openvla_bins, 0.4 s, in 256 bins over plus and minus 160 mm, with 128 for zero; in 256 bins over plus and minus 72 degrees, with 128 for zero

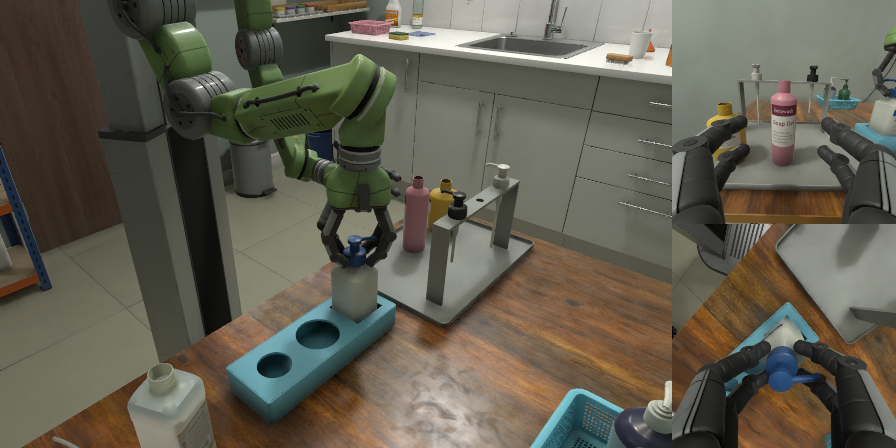R 31 45 763, -1 87 49, 99 -5 12, 24, tips 18 -22 146, 18 19 146, -18 20 146, -18 -21 146. L 98 -68 1049, 73 32 -60, -68 37 -64, 82, tips 19 49 147, 18 -49 146, -18 -49 146, -18 49 147. Base. Camera 558, -2 -87 -48

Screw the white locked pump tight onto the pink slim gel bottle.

128 121 124 128 128 128 84 128 128 128 128 129 128 128 128 128 128 126 128 128 128 128 128 128 128 167 128 128 128 128 128 128 128 128 128 128 128 128 128 128 128
